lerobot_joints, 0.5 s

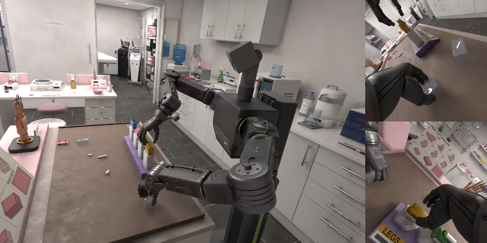R joints 109 36 -104 129 62 -69 82, 446 -37 1012, 1 1 -100, 95 32 1, 34, tips 13 16 104, 17 62 105, 3 61 105, -10 63 103, -23 63 92. L joints 93 62 -115 114 102 -36 -33, 441 173 874, 0 0 -100, -28 96 0, 28, tips 12 -19 105, 18 -59 106, 3 -59 105, -10 -58 103, -23 -59 92. Torso joints 703. Base. Camera 501 832 1452, -21 -91 -35, -98 18 10
{"right_j1.pos": 109.0, "right_j2.pos": 36.0, "right_j3.pos": -104.4, "right_j4.pos": 128.6, "right_j5.pos": 61.9, "right_j6.pos": -68.8, "right_j7.pos": 82.2, "right_grip.pos": 42, "right_thumb_x.pos": 12.7, "right_thumb_y.pos": 15.6, "right_thumb_z.pos": 104.3, "right_index_x.pos": 17.0, "right_index_y.pos": 62.2, "right_index_z.pos": 105.3, "right_middle_x.pos": 3.0, "right_middle_y.pos": 61.4, "right_middle_z.pos": 104.7, "right_ring_x.pos": -10.3, "right_ring_y.pos": 62.8, "right_ring_z.pos": 102.6, "right_little_x.pos": -23.4, "right_little_y.pos": 62.9, "right_little_z.pos": 92.3, "left_j1.pos": 93.1, "left_j2.pos": 62.0, "left_j3.pos": -115.0, "left_j4.pos": 114.1, "left_j5.pos": 102.4, "left_j6.pos": -35.8, "left_j7.pos": -33.4, "left_grip.pos": 35, "left_thumb_x.pos": 12.3, "left_thumb_y.pos": -18.6, "left_thumb_z.pos": 105.1, "left_index_x.pos": 18.0, "left_index_y.pos": -58.7, "left_index_z.pos": 105.6, "left_middle_x.pos": 3.3, "left_middle_y.pos": -59.4, "left_middle_z.pos": 105.1, "left_ring_x.pos": -10.5, "left_ring_y.pos": -57.5, "left_ring_z.pos": 102.6, "left_little_x.pos": -23.1, "left_little_y.pos": -59.1, "left_little_z.pos": 92.1, "t1.pos": 703.1, "forward.pos": 0.0, "left.pos": 0.0, "turn_left.pos": 0.0}

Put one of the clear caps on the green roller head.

{"right_j1.pos": 114.1, "right_j2.pos": 55.2, "right_j3.pos": -102.6, "right_j4.pos": 132.7, "right_j5.pos": 71.4, "right_j6.pos": -67.1, "right_j7.pos": 65.0, "right_grip.pos": 43, "right_thumb_x.pos": 12.7, "right_thumb_y.pos": 15.3, "right_thumb_z.pos": 104.3, "right_index_x.pos": 18.0, "right_index_y.pos": 62.9, "right_index_z.pos": 105.3, "right_middle_x.pos": 3.0, "right_middle_y.pos": 63.4, "right_middle_z.pos": 105.2, "right_ring_x.pos": -10.3, "right_ring_y.pos": 64.0, "right_ring_z.pos": 102.5, "right_little_x.pos": -23.4, "right_little_y.pos": 66.1, "right_little_z.pos": 92.2, "left_j1.pos": 92.9, "left_j2.pos": 61.9, "left_j3.pos": -114.9, "left_j4.pos": 114.0, "left_j5.pos": 102.7, "left_j6.pos": -35.8, "left_j7.pos": -33.6, "left_grip.pos": 12, "left_thumb_x.pos": 14.4, "left_thumb_y.pos": -37.0, "left_thumb_z.pos": 99.8, "left_index_x.pos": 17.4, "left_index_y.pos": -47.6, "left_index_z.pos": 102.2, "left_middle_x.pos": 3.4, "left_middle_y.pos": -53.9, "left_middle_z.pos": 103.5, "left_ring_x.pos": -10.5, "left_ring_y.pos": -54.0, "left_ring_z.pos": 101.6, "left_little_x.pos": -23.1, "left_little_y.pos": -55.2, "left_little_z.pos": 92.1, "t1.pos": 703.2, "forward.pos": 0.0, "left.pos": -0.1, "turn_left.pos": 0.0}
